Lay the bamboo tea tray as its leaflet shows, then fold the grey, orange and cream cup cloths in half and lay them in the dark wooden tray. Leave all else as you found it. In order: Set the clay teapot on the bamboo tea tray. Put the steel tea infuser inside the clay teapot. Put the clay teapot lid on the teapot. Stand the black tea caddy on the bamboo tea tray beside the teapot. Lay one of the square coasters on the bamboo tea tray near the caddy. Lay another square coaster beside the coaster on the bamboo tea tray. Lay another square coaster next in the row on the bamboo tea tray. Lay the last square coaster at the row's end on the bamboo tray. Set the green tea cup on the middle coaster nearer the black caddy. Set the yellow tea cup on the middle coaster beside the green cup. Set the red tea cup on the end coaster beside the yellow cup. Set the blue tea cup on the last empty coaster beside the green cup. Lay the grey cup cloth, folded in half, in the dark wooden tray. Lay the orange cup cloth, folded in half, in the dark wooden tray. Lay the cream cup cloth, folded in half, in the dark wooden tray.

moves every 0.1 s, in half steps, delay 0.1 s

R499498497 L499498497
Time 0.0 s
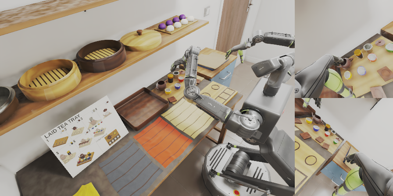C541 R647680540500600500427500568096t515488623i521606624m504606625r487607622l472604602e736644499 L541683521500600500574500433096t515512623i521394624m504394625r487393622l472396602e546671437

hold
Li501500500r500511501l500502501
Li502500500m501500500r500542494l502524507
Li502500500m502500500r502563467l506554496
Lr503551448l507561468
Lr502523457l505538455
Ll501510465
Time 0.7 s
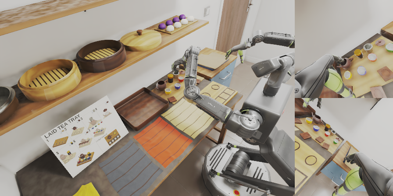C541 R647680540500600500427500568096t515488623i521606624m504606625r487607622l472604602e736644499 L541683521500600500574500433096t515512623i523394624m506394625r489457591l477450597e546671437

Ll500499484
Lr500500498
L497502498r500499496l501500497
L487510499500502500500r500500498
L476520502r500500498
